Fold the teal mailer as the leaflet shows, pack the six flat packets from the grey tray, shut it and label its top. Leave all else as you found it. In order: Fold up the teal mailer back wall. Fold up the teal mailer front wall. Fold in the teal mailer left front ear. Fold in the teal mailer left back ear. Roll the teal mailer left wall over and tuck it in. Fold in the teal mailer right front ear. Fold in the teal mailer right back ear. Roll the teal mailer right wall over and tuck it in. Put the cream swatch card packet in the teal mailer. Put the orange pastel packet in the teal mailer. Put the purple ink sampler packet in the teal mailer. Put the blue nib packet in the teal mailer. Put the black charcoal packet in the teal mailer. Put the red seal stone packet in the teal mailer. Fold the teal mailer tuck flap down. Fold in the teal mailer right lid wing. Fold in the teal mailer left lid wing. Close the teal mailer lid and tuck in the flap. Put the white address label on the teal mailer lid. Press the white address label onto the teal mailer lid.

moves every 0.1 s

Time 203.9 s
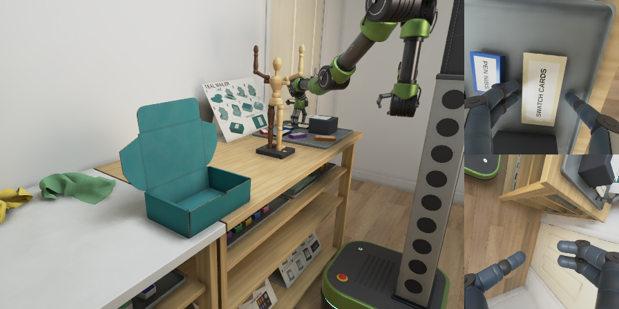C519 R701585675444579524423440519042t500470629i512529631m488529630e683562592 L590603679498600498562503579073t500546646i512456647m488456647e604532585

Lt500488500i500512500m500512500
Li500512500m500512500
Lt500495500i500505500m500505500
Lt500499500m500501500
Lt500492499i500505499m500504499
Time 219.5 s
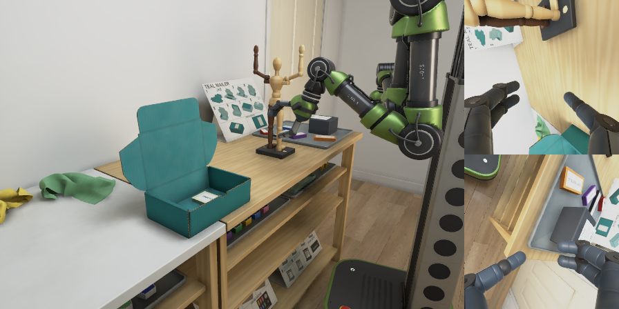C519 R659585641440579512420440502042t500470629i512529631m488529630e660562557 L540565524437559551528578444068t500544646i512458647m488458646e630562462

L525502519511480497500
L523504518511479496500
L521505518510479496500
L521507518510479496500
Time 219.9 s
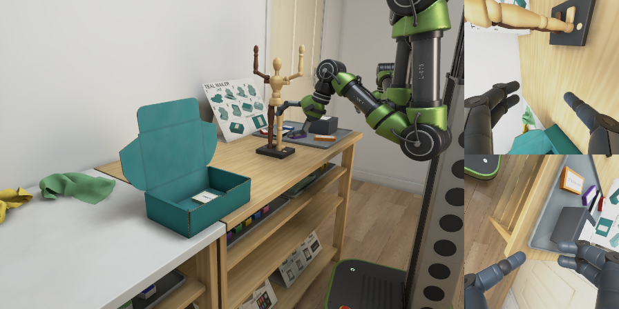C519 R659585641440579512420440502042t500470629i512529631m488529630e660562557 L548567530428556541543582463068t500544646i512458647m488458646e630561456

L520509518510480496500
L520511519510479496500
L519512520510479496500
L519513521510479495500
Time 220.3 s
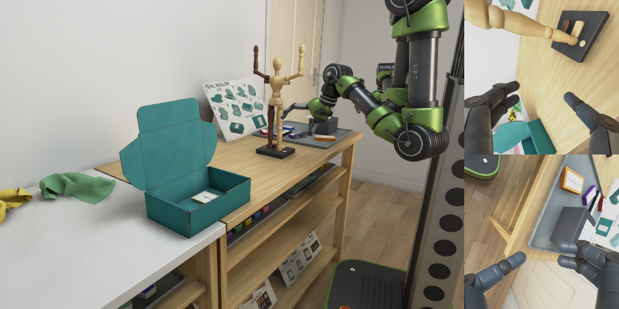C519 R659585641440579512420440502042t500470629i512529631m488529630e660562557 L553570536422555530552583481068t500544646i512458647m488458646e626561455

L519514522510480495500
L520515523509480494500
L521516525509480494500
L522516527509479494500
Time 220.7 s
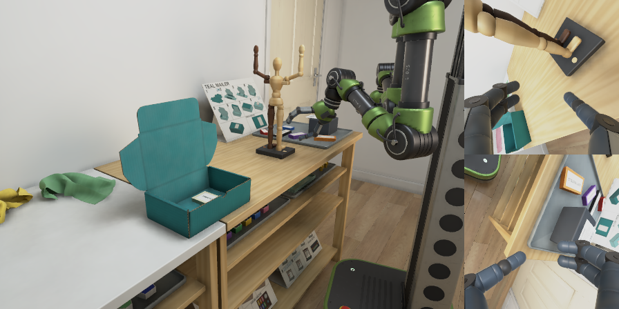C519 R659585641440579512420440502042t500470629i512529631m488529630e660562557 L561576544420558515559580507068t500544646i512458647m488458646e621562459

L523517529509479494500
L524517530509479493500
L525517532509480492500
L526516534509480492500
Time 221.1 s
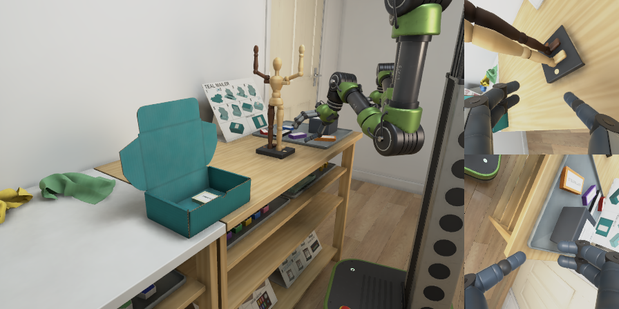C519 R659585641440579512420440502042t500470629i512529631m488529630e660562557 L569582555423563501561574530068t500544646i512458647m488458646e618563468

L527514536509480492500
L528513538509480492500
L529512540508480491500
L530510541508480490500
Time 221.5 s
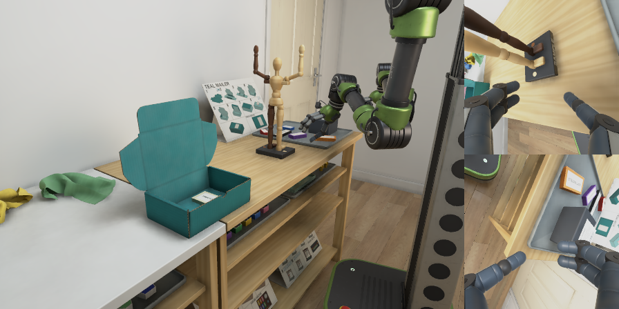C519 R659585641440579512420440502042t500470629i512529631m488529630e660562557 L578587568430571490557564551068t500544646i512458647m488458646e616563481

L530508542508480490500
L530505543508480490500
L531502545508481490500
L531499546507481489500
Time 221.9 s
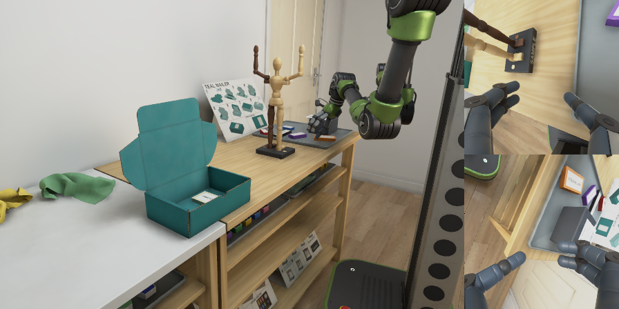C519 R659585641440579512420440502042t500470629i512529631m488529630e660562557 L589589583442579481550553569068t500544646i512458647m488458646e616560497

L531496547507481489500
L530493547507480488500
L530490548507480488500
L529486549507481488500
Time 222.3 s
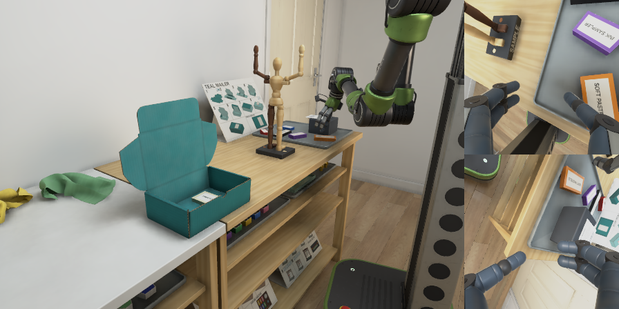C519 R659585641440579512420440502042t500470629i512529631m488529630e660562557 L598587597456586475540543581068t500544646i512458647m488458646e617553513

L528482549506481488500
L527478550506481488500
L522480540505484490500
L513486525
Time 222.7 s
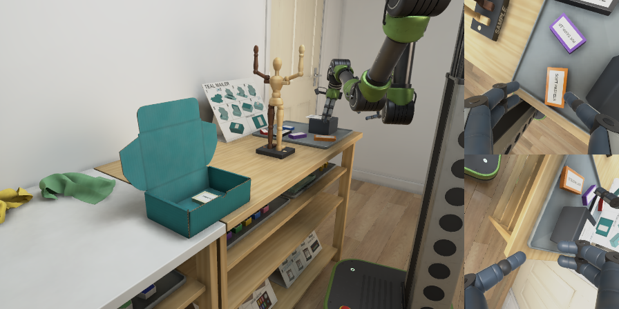C519 R659585641440579512420440502042t500470629i512529631m488529630e660562557 L607581614474593473526533591068t500544646i512458647m488458646e617543529

L505494509502496497500
hold
hold
hold
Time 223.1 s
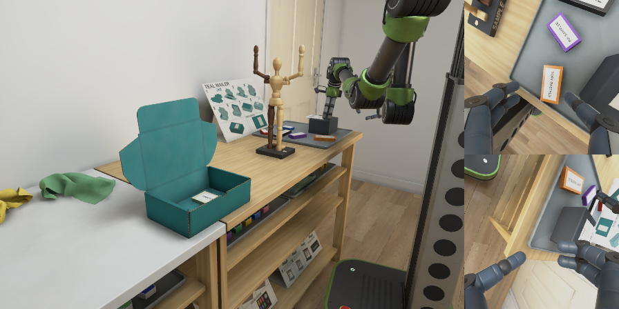C519 R659585641440579512420440502042t500470629i512529631m488529630e660562557 L609580617477594474523531592068t500544646i512458647m488458646e617542531

L501499499
hold
hold
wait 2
L501513497507500498500t500498500i500502500m500502500
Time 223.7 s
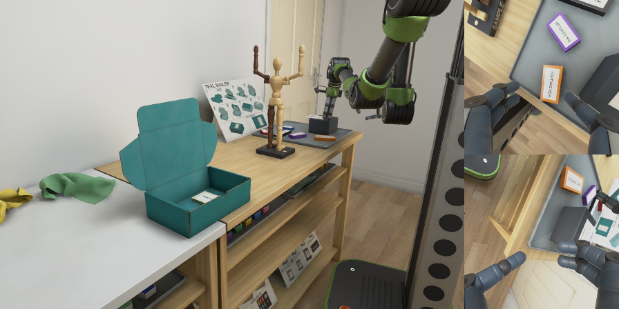C519 R659585641440579512420440502042t500470629i512529631m488529630e660562557 L609580617477594474523531592068t500544646i512458647m488458646e617542531

L501527495513500496500t500494499i500505500m500505500
L500539493518500495500t500498500i500502500m500502500
L500540494519500495500m500499500
L500538495516500496500t500502500i500499500m500498500
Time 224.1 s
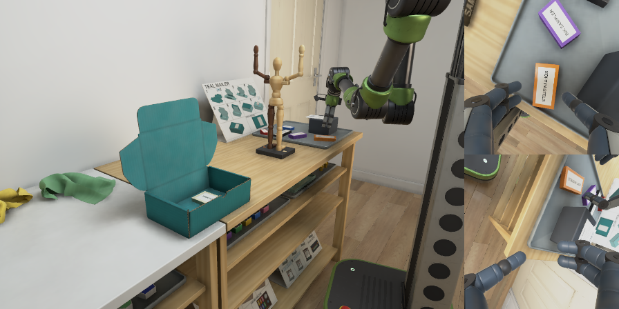C519 R659585641440579512420439502042t500470629i512529631m488529630e660562557 L609589616481597488524517596062t500540646i512461647m488461646e616550519

L501534497512500498500i500499500m500499500
L501528498
L501522498
L500513499
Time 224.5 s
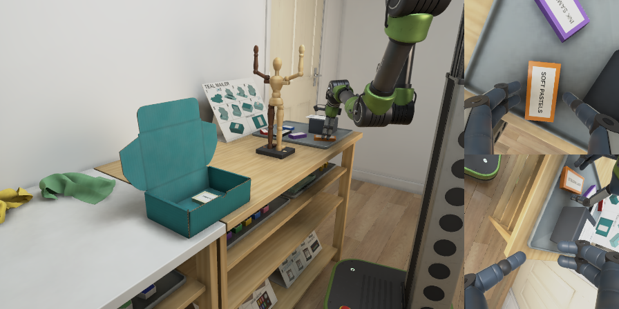C519 R659585641440579512420439502042t500470629i512529631m488529630e660562557 L609601616484599500524504597065t500542645i512460647m488460646e616554512

hold
hold
hold
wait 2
Lt500496500i500504500m500504500
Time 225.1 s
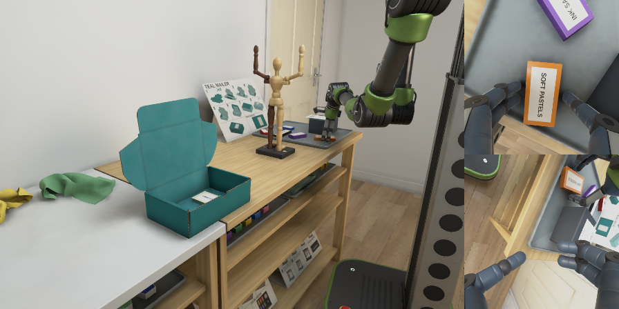C519 R659585641440579512420440502042t500470629i512529631m488529630e660562557 L609603616484599500524504597065t500542645i512460647m488460646e616554512

Lt500488500i500512500m500512500
Lt500488500i500512500m500512500
Lt500498500i500502500m500502500
Lt500494498i500505498m500504499
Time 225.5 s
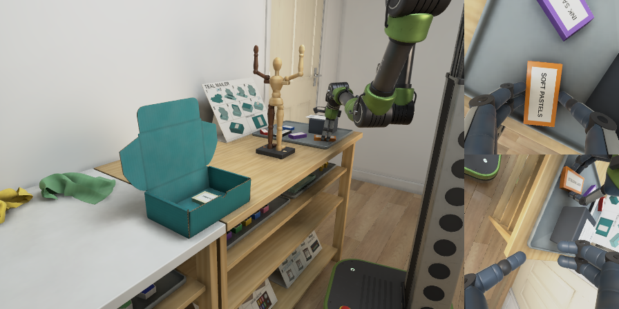C519 R659585641440579512420440502042t500470629i512529631m488529630e660562557 L609603616484599500524504597049t500534646i512468647m488468647e616554512

Lt500487497i500509498m500509498
L501497499t500483495i500513497m500513497
L501483499499500500500
L501467499496500501500t500485496i500514497m500513497
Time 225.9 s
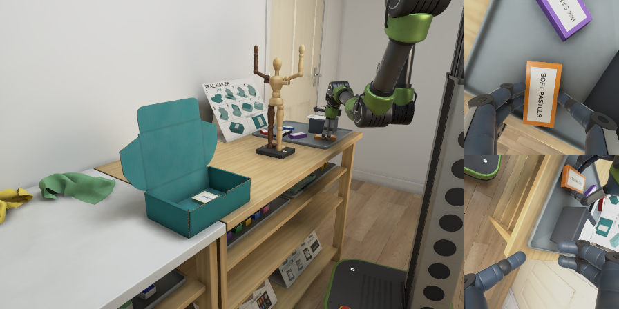C519 R659585641440579512420440502042t500470629i512529631m488529630e660562557 L609601616484599500524504597045t500531644i512469646m488469646e616554512

L500452500490500502500m500514497
L500446500484501504500
L497451493481503506500
L492463483481507508500
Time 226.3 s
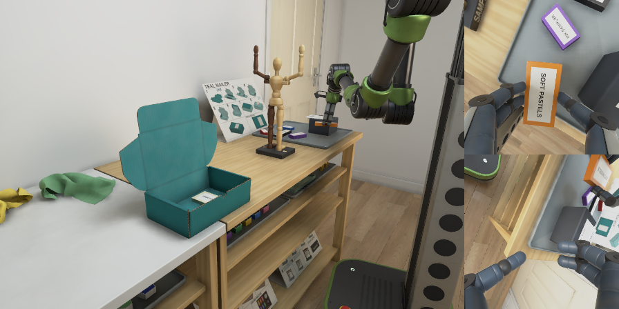C519 R659585641440579512420440502042t500470629i512529631m488529630e660562557 L608584614479596484526522594045t500531644i512469646m488469646e616548522

L483485468485512510500
L476504456489516510500
L471515447492519510500
L469516445494520510500
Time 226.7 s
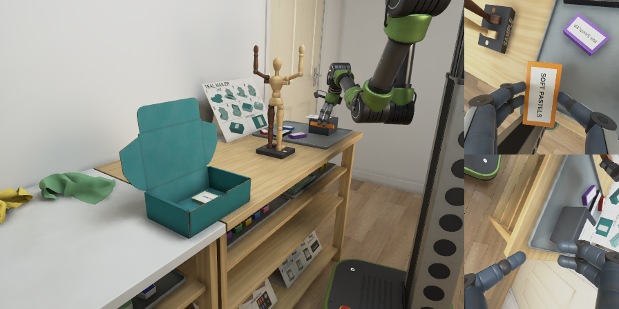C519 R659585641440579512420439502042t500470629i512529631m488529630e660562557 L600585600464590477539537584045t500531644i512469646m488469646e616551517

L469514446494521510500
L468511448494521510500
L468507449494521510500
L467504450494520509500
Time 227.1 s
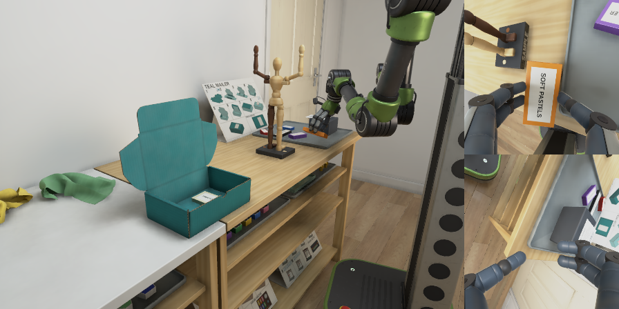C519 R659585641440579512420439502042t500470629i512529631m488529630e660562557 L588588583449584483554547570045t500531644i512469646m488469646e615559500

L468501450494520509500
L468498451494520509500
L469495453494521509500
L469493455494521509500
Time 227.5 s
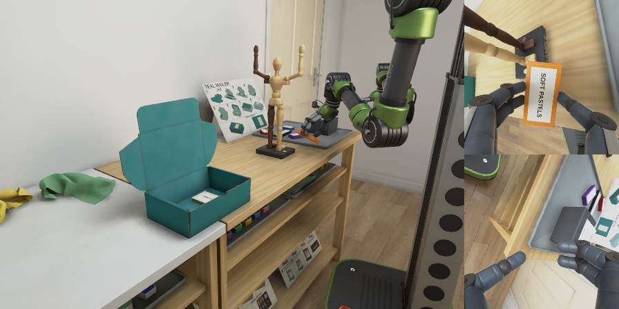C519 R659585641440579512420439502042t500470629i512529631m488529630e660562557 L577588567437578491563557552045t500531644i512469646m488469646e615562484

L470491457494521509500
L471489459493521509500
L472487460493521508500
L473486462493521508500
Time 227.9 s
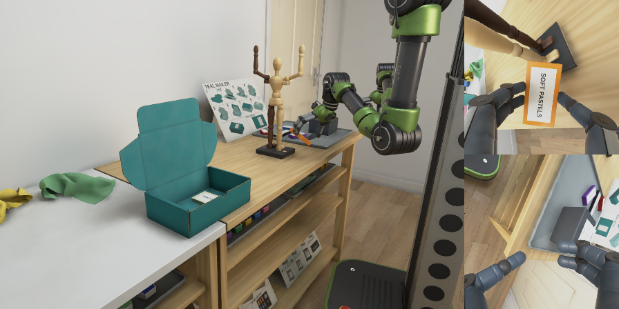C519 R659585641440579512420439502042t500470629i512529631m488529630e660562557 L567584553430571503568566531045t500531644i512469646m488469646e617563471

L473485464494521508500
L474484465493521508500
L474484467493521508500
L475484469493521508500
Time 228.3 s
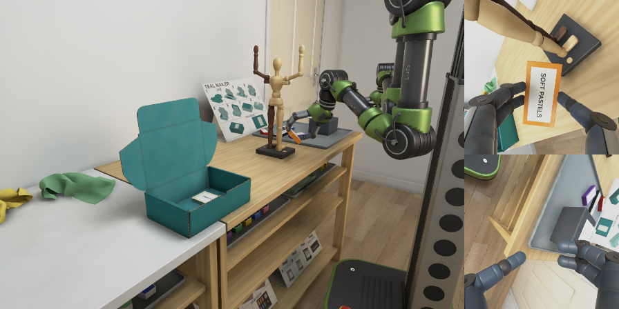C519 R659585641440579512420439502042t500470629i512529631m488529630e660562557 L559579543426566515568573511045t500531644i512469646m488469646e621563461

L475484471493521508500
L475485471492521508500
L474486472491521508500
L475487474492519507500
